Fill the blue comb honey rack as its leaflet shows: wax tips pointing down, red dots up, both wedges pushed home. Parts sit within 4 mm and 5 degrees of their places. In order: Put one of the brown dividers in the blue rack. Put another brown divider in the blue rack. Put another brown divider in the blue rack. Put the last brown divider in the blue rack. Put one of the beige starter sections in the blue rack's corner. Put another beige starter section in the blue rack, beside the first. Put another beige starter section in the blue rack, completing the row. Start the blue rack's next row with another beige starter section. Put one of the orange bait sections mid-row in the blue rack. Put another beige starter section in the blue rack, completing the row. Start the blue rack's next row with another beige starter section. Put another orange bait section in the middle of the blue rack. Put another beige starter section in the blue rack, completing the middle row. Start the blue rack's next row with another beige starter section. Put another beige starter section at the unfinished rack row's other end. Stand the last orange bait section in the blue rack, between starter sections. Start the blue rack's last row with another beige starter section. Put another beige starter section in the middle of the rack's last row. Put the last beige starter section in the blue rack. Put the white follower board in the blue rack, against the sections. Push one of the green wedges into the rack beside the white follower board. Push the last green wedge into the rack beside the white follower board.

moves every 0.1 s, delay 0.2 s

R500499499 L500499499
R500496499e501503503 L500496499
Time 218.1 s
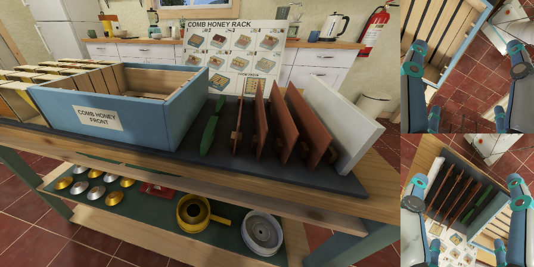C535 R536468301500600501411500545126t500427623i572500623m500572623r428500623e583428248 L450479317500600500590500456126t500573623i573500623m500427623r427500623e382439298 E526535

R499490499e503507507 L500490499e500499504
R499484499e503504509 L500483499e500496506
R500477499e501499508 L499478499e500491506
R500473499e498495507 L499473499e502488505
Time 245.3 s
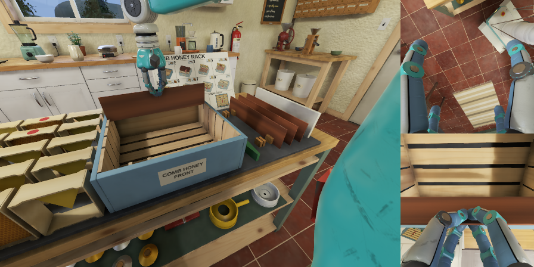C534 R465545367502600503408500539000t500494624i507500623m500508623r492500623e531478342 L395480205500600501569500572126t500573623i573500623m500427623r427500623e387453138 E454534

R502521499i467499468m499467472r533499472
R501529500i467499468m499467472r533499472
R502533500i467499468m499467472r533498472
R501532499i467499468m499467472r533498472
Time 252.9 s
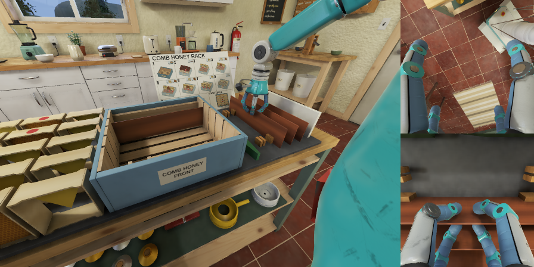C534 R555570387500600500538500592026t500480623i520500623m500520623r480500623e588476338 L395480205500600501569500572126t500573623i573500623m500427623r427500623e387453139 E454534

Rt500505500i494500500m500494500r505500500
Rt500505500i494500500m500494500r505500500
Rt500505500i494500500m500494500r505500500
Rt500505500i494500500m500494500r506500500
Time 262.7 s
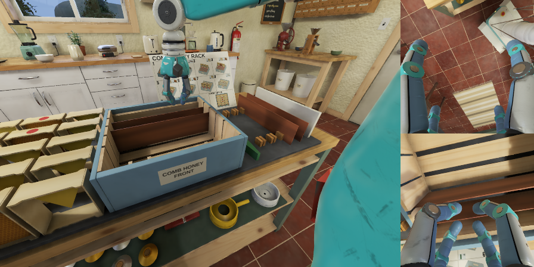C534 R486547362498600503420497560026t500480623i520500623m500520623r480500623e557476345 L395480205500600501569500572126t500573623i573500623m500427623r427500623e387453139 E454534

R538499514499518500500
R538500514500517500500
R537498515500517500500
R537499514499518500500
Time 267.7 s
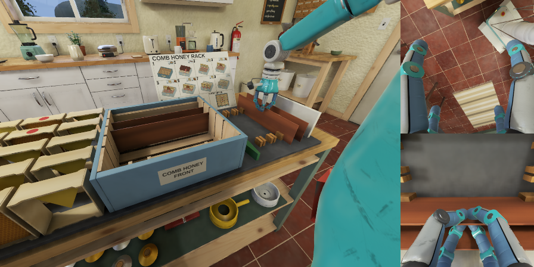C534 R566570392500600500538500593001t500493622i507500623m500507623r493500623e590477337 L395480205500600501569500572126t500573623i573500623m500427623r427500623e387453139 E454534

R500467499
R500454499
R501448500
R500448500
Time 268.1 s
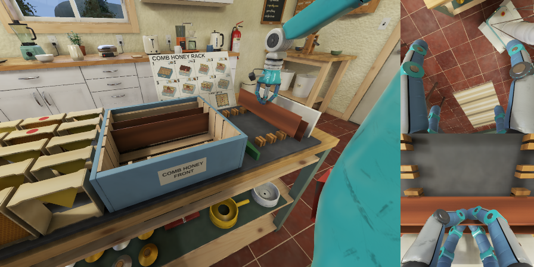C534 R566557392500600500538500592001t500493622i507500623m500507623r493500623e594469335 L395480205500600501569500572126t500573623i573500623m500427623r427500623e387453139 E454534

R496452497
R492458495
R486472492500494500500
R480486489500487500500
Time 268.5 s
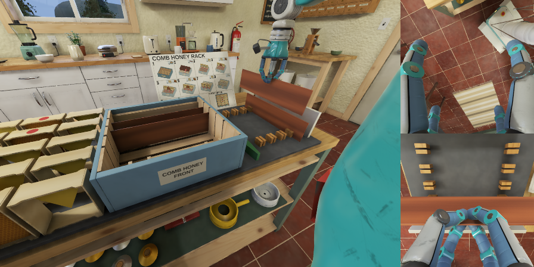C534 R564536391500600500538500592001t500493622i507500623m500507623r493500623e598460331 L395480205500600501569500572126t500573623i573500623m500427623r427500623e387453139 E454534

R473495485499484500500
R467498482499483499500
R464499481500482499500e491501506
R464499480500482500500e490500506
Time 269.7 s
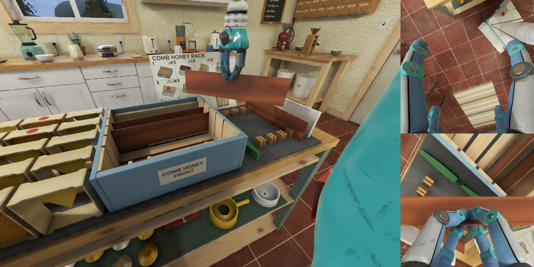C534 R520533368502600500461501592001t500493622i507500623m500507623r493500623e584464339 L395480205500600501569500572126t500573623i573500623m500427623r427500623e387453139 E454534

R464499480500482499500
R465499480500482499500
R464498480500482500500e471506507
R465498480500482500500e468505506
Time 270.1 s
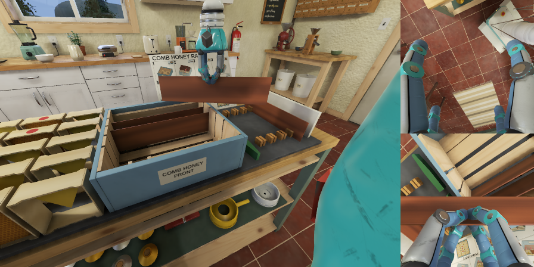C534 R504533359503600501438502578001t500493622i507500623m500507623r493500623e572468343 L395480205500600501569500572126t500573623i573500623m500427623r427500623e387453139 E454534

R465499480499482500500e466506505
R464499480499482500500e467506504
R466499481500483500500e467506502
R468499482500484500500e468505500
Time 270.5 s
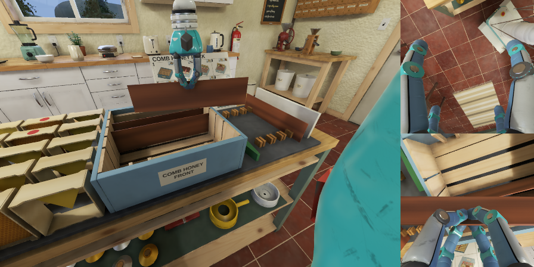C534 R488534351503600501419503558001t500493622i507500623m500507623r493500623e558471345 L395481205500600501569500572126t500573623i573500623m500427623r427500623e387453138 E454534

R475500485500486500500
R483502490500490500500
R490507494500494500500
R495509496
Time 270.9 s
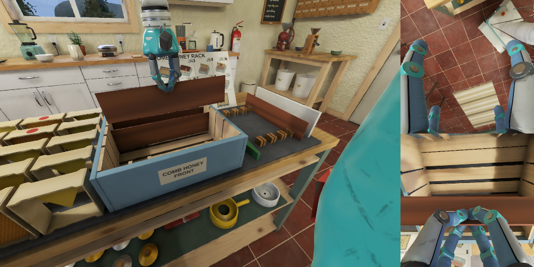C534 R477534345504600501408503540001t500493622i507500623m500507623r493500623e546472345 L395480205500600501569500572126t500573623i573500623m500427623r427500623e387453139 E454534

R498506497
R500502499
hold
hold
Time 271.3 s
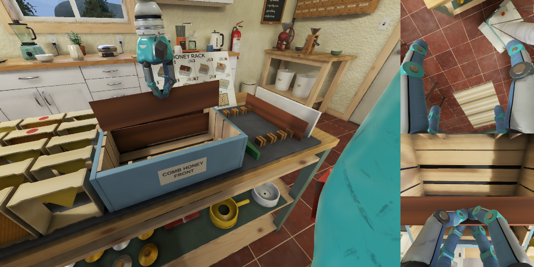C534 R475537344504600501408503538001t500493622i507500623m500507623r493500623e544474345 L395480205500600501569500572126t500573623i573500623m500427623r427500623e387453139 E454534

R501499500502500501500
R501500499503500502500
R502503499
R502506500
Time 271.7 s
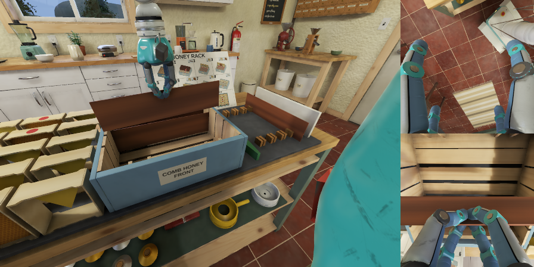C534 R475537344502600504408501538001t500493622i507500623m500507623r493500623e545474345 L395480205500600501569500572126t500573623i573500623m500427623r427500623e387453139 E454534

R500507499
R499506499
R499504499
R498502498
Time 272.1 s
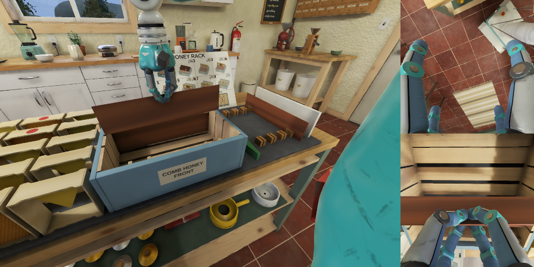C534 R475541344502600504408501538001t500493622i507500623m500507623r493500623e545476345 L395480205500600501569500572126t500573623i573500623m500427623r427500623e387453139 E454534

R498501498
R499501499500500501500
R501502500500500502500
R501504500500500503500
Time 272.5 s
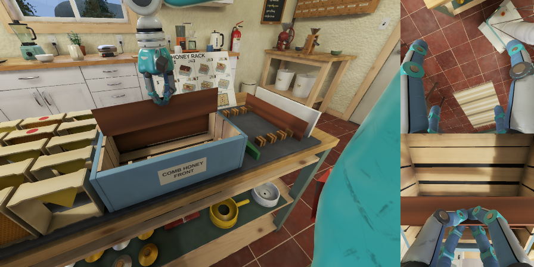C534 R474542343502600504408500538001t500493622i507500623m500507623r493500623e545476345 L395480205500600501569500572126t500573623i573500623m500427623r427500623e387453139 E454534

R501505500499500502500
R501506499499500502500
R501509499
R502513500
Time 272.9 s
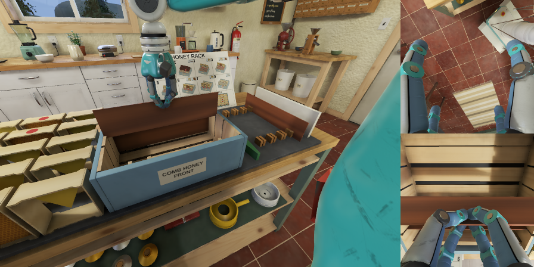C534 R475545344499600503408498538001t500493622i507500623m500507623r493500623e546478345 L395480205500600501569500572126t500573623i573500623m500427623r427500623e387453139 E454534

R502521500
R501529500
R501533500
R501532499t500523483i467499469m500466469r533499471
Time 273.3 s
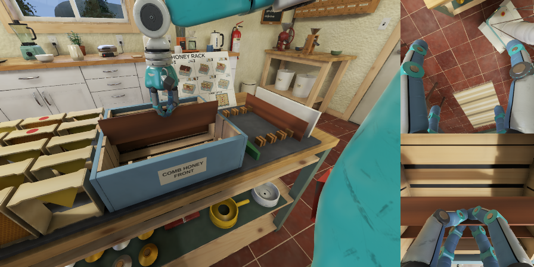C534 R475554344498600503408497538001t500493622i507500623m500507623r493500623e546483344 L395480205500600501569500572126t500573623i573500623m500427623r427500623e387453139 E454534

R501524499e496512497
R501515499t500518488i473499478m500473478r526499480e497506498
R501506499t500506496i490500494m500489494r510500494e498503499
Rt500499500i501500500m500501500r499500500e499501500
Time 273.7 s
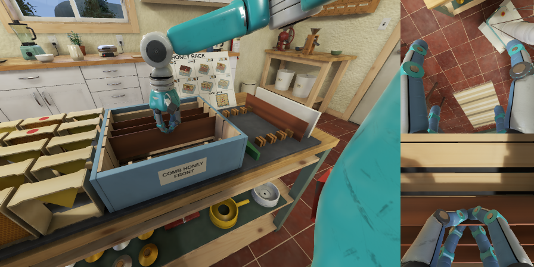C534 R475566344498600503407497538001t500493622i507500623m500507623r493500623e545489343 L395480205500600501569500572126t500573623i573500623m500427623r427500623e387453138 E454534

Rt500498500i502500500m500502500r498500500
Rt500497500i503500500m500503500r497500500
Rt500496499i504500499m500504499r497500499
Rt500491500i509500500m500509500r492500500
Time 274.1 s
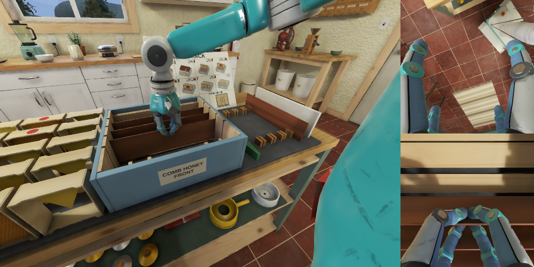C534 R475567344498600503408497538007t500490623i510500623m500510624r490500623e545489343 L395480205500600501569500572126t500573623i573500623m500427623r427500623e387453138 E454534

Rm500509499r491500499
Rt500495501i506500501m500506500r493500500
Rm500502500r497500500
hold
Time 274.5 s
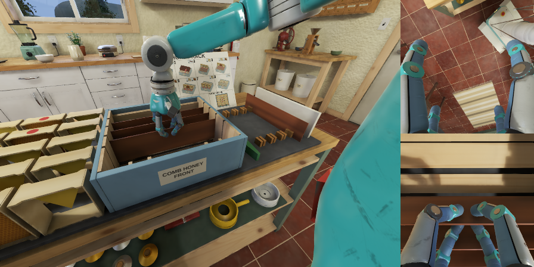C534 R475567344498600503408497538022t500482623i517500623m500518623r482500622e545489343 L395480205500600501569500572126t500573623i573500623m500427623r427500623e387453139 E454534

Rr501500501
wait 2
R500491500
R500481500
R501467500
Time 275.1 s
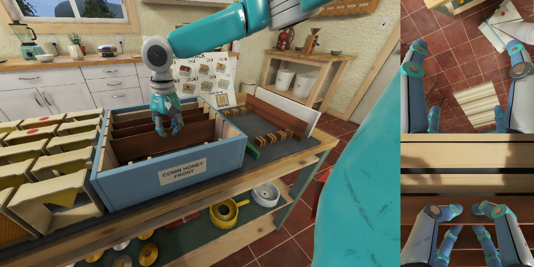C534 R475565344498600503408497538023t500482623i518500623m500518623r482500623e545489343 L395480205500600501569500572126t500573623i573500623m500427623r427500623e387453138 E454534

R503458501t500498500i502500500m500502500r498500500
R510464504500503500500
R517477508500507500500
R525489513499511500500
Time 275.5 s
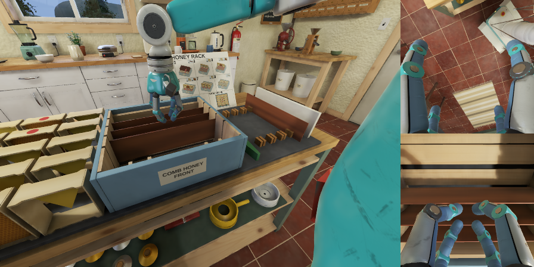C534 R477551345498600503408497540025t500481623i519500623m500519623r481500623e549481345 L395480205500600501569500572126t500573623i573500623m500427623r427500623e387453139 E454534

R532496516499515500500
R537499518500517500500
R539499520500518500500e532488498
R540499521499518500500e532489496
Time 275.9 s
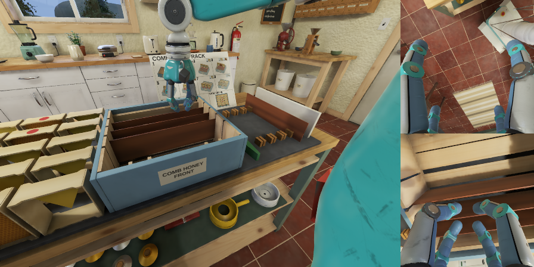C534 R490548352499600503419497558027t500480623i520500623m500520623r480500623e561478345 L395480205500600501569500572126t500573623i573500623m500427623r427500623e387453138 E454534

R541498521499518500500e533492494
R541499521500518500500e531491494
R541500520500517500500e528489492
R540499520500517500500
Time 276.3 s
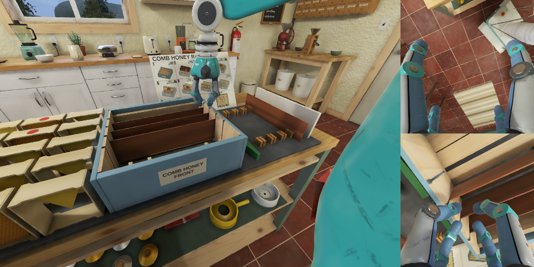C534 R508548361499600502438498579027t500480623i520500623m500520623r480500623e576473342 L395480205500600501569500572126t500573623i573500623m500427623r427500623e387453138 E454534

R540499521499518500500
R540499521499518500500
R541499521500518500500
R540499521500518499500
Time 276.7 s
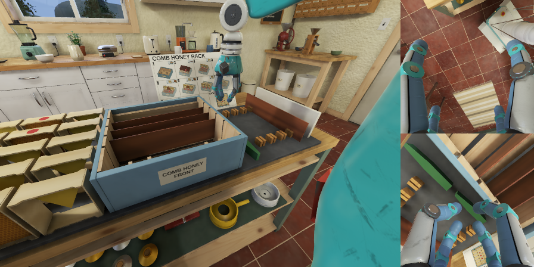C534 R526548370499600502461498592027t500480623i520500623m500520623r480500623e586468338 L395480205500600501569500572126t500573623i573500623m500427623r427500623e387453139 E454534

R540499521500518500500
R540499521500517500500
R541498521499517500500
R541499521499518500500
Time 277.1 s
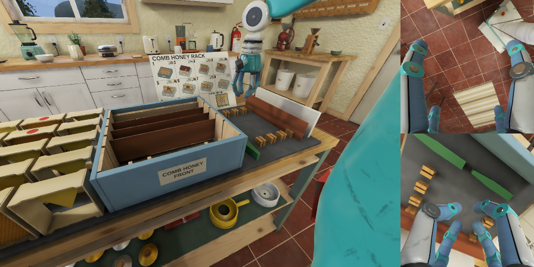C534 R544548380500600501488499599027t500480623i520500623m500520623r480500623e593466335 L395480205500600501569500572126t500573623i573500623m500427623r427500623e387453139 E454534

R541499521500518500500
R540499520500518500500
R539499520500517500500
R533500517500516500500
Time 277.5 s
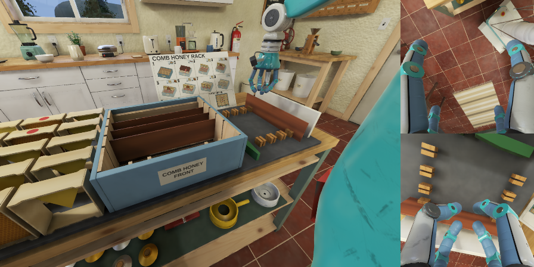C534 R562548389500600500516500599027t500480623i520500623m500520623r480500623e597465333 L395480205500600501569500572126t500573623i573500623m500427623r427500623e387453139 E454534

R527501513500515500500
R522506511500511499500
R518511509500506499500
R511515505
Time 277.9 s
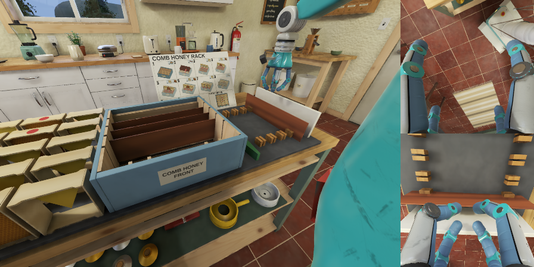C534 R575550395500600500537500593027t500480623i520500623m500520623r480500623e597467333 L395480205500600501569500572126t500573623i573500623m500427623r427500623e387453139 E454534

R505515502
R501509500500500500500
R501502500
hold
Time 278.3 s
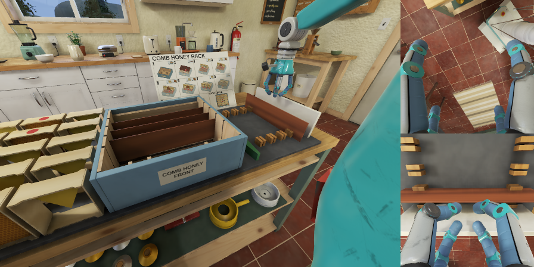C534 R578556397500600500539500592027t500480623i520500623m500520623r480500623e595471334 L395480205500600501569500572126t500573623i573500623m500427623r427500623e387453139 E454534

hold
R499502499e497498501
R499507499
R499514499
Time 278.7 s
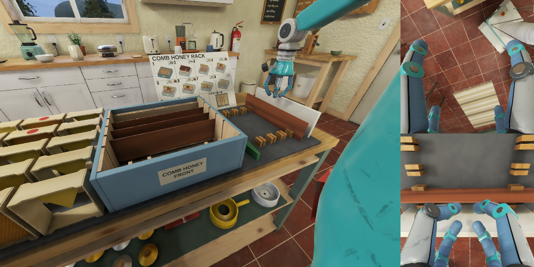C534 R578556397500600500539500592027t500480623i520500623m500520623r480500623e595471334 L395480205500600501569500572126t500573623i573500623m500427623r427500623e387453139 E454534

R501521499
R501523500
R500522500
R500516499
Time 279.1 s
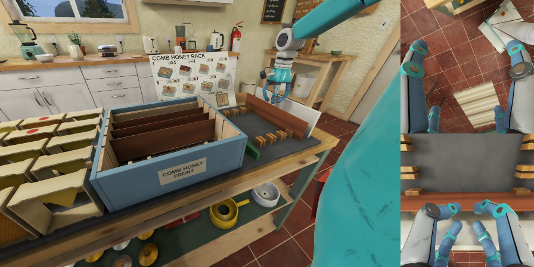C534 R577565397500600500538500592027t500480623i520500623m500520623r480500623e592476336 L395480205500600501569500572126t500573623i573500623m500427623r427500623e387453139 E454534

R500509500
R501504499
hold
hold
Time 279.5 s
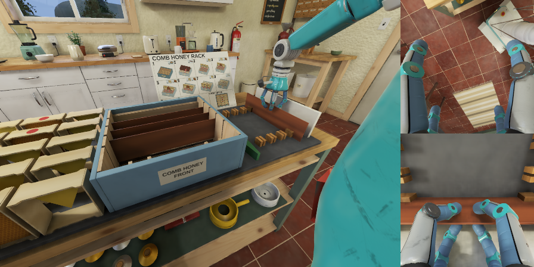C534 R577570397500600500538500592027t500480623i520500623m500520623r480500623e591480336 L395480205500600501569500572126t500573623i573500623m500427623r427500623e387453139 E454534

Rt500505500i496500500m500496500r505500500
Ri495500500r506500500
R500499500t500506500i495500500m500495500
Rt500506500i494500500m500495500r506500500
Rt500506500i494500500m500495500r506500500
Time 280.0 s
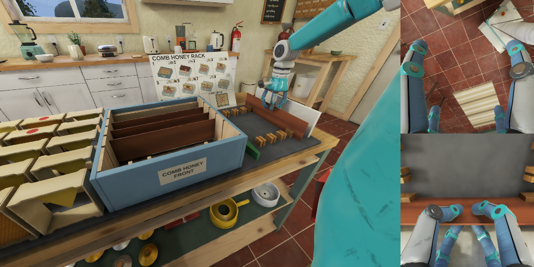C534 R578570397500600500539500592019t500485623i516500623m500517623r485500624e591480336 L395480205500600501569500572126t500573623i573500623m500427623r427500623e387453139 E454534

Rt500506500i494500500m500495500r506500500
Rt500506499i494500499m500495500r507500499
Rt500503500i494500500m500495500r503500499
Rt500500499i494500500m500495500r501500499
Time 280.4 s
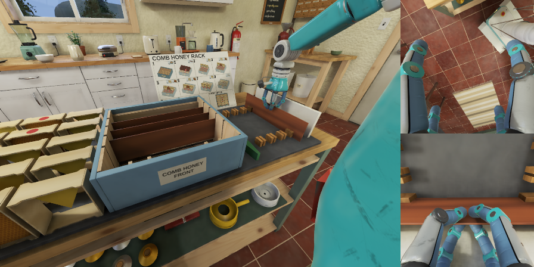C534 R577570397500600500539500592007t500491624i510500624m500512623r490500624e591480336 L395480205500600501569500572126t500573623i573500623m500427623r427500623e387453139 E454534

Rt500505497i493500496m500493496r509500495
Rt500516490i480500485m500480486r524500485
Rt500524483i469500473m500470475r534500473
R501497500t500525481i467500469m500468472r536500469
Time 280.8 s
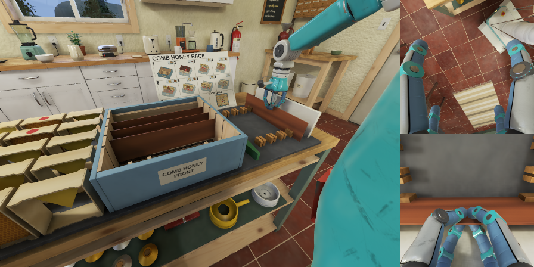C534 R577570397500600500539500592003t500492623i508500623m500509623r491500623e591480336 L395480205500600501569500572126t500573623i573500623m500427623r427500623e387453139 E454534

R500490500i468500471
R500481500r534500470
R500467499
R500454499
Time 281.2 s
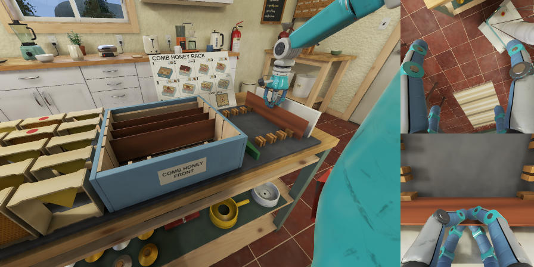C534 R578566397500600500538500592001t500493622i507500622m500508622r492500623e592477336 L395480205500600501569500572126t500573623i573500623m500427623r427500623e387453139 E454534

R500447500
R500447499
R496452497
R491459494500498500500
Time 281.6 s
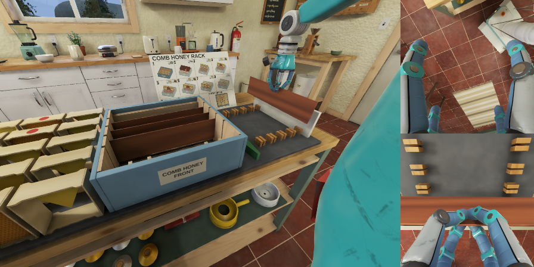C534 R577545397500600500539500592001t500494622i507500622m500508622r493500623e597465332 L395480205500600501569500572126t500573623i573500623m500427623r427500623e387453139 E454534

R484473490500493500500
R478487485499487500500
R470495479499484500500
R465498475500483500500
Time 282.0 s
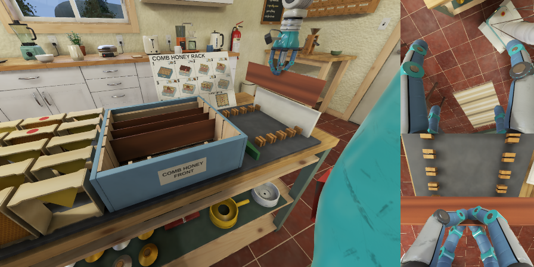C534 R571533393500600500529500596001t500494622i507500622m500508622r493500623e599459330 L395480205500600501569500572126t500573623i573500623m500427623r427500623e387453139 E454534

R462498474500482500500i468499470r534499470
R461498474500482500500
R462499473499482500500
R462499473499482500500e492502506
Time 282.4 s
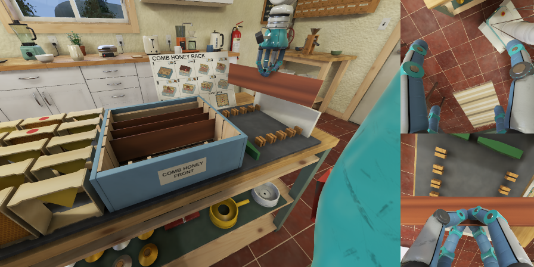C534 R554533381501600500502500600001t500494622i507500622m500508622r493500623e599458330 L395480205500600501569500572126t500573623i573500623m500427623r427500623e387453139 E454534

R462499474500482500500e489503508
R461499473500482499500e486505510
R462499473499482499500
R462499474499482500500
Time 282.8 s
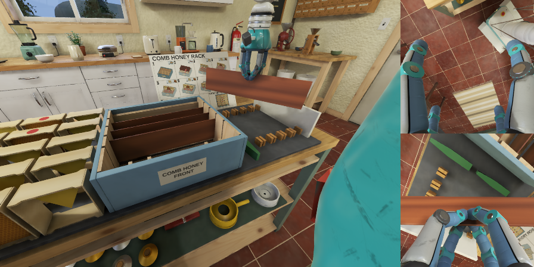C534 R537533370502600500474501597001t500494622i507500622m500508622r493500623e595460333 L395480205500600501569500572126t500573623i573500623m500427623r427500623e387453139 E454534

R462499474500482500500
R462498474500482500500
R461498473499483500500
R462498473500483500500i467499470r534499470
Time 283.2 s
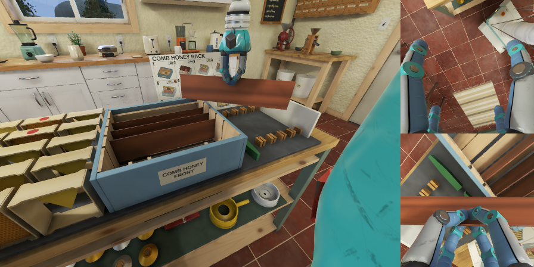C534 R520533358503600500448501586001t500494622i507500622m500508622r493500623e586464338 L395480205500600501569500572126t500573623i573500623m500427623r427500623e387453139 E454534

R462499473500482500500
R462499474500482500500t500523482i467499470r534499470e464509510
R462499474500482500500i467499470r534499470e462506508
R462498474500482500500i467499469r534499470
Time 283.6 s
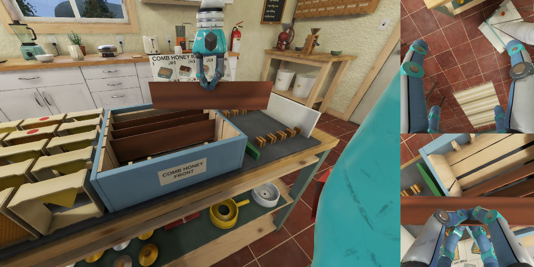C534 R502534347503600501427502569001t500494622i507500622m500508622r493500623e572470343 L395480205500600501569500572126t500573623i573500623m500427623r427500623e387453138 E454534

R464498474499483499500i467499469r534499470
R466498476499484500500i467499469r534499470
R475501482500487500500i467499469r534499470
R483503488500491500500i467499469r534498470
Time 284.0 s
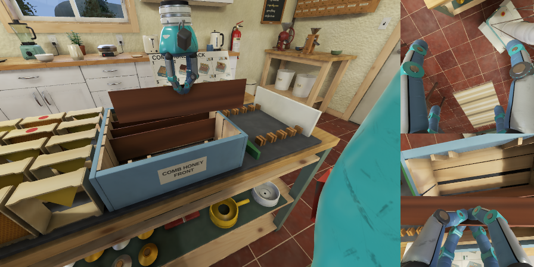C534 R486532336504600501412503547001t500494622i507500622m500508622r493500623e555472345 L395479205500600501569500572126t500573623i573500623m500427623r427500623e387453139 E454534

R490507492500495500500i467498469r534498470
R495510495i467498469r534498470
R499507498i467498469r534498470
Ri467498469r534498470
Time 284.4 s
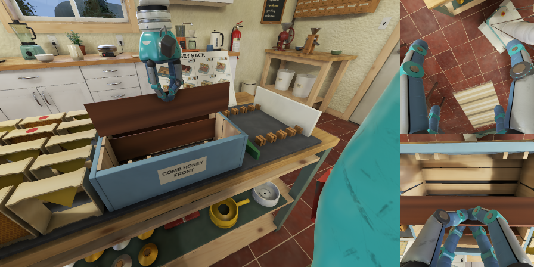C534 R480536332504600502408503539001t500494622i507500622m500508622r493500623e549474345 L395479205500600501569500572126t500573623i573500623m500427623r427500623e387453139 E454534

Ri467498469r534498470
Ri467498469r534498470
Ri467498469r534498470
R500499499501499500500i467498469r534498470
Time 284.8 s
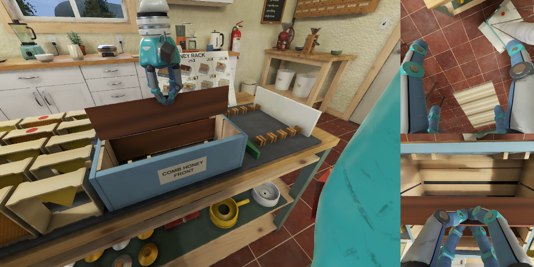C534 R480536332504600501408503539001t500494622i507500622m500508622r493500623e548475345 L395479205500600501569500572126t500573623i573500623m500427623r427500623e387453139 E454534

R500499499502499500500i467498469r534498470
R500499499502499500500i467498469r534498470
R501500499502499500500t500523483i467498469r534498470
R501503499i467498469r534498470
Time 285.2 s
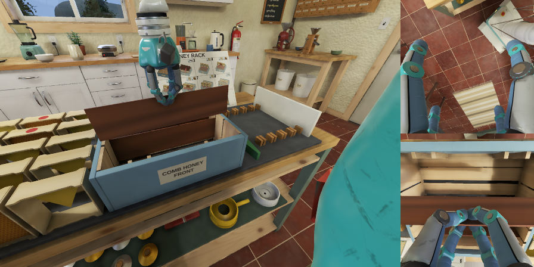C534 R480537332504600504407502538001t500494622i507500622m500508622r493500623e548475345 L395479205500600501569500572126t500573623i573500623m500427623r427500623e387453139 E454534

R501506499i467498469r534498470
R501507500i467498469r534498470
R500506500i467498469r534498470
R499504499i467498469r534498471
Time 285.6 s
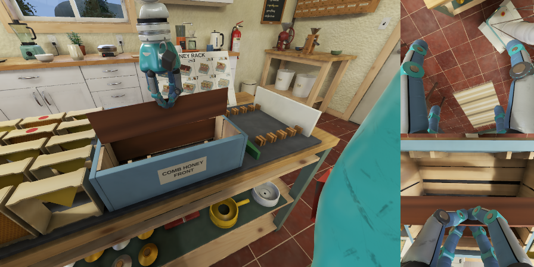C534 R480539332504600505407502537001t500494622i507500622m500508622r493500623e548476345 L395479205500600501569500572126t500573623i573500623m500427623r427500623e387453139 E454534

R497502498i467498469r534498471
R498501498500500501500i467498469r534498471
R500501499i467498468r534498470
R500502499500500502500i467498468r534498470
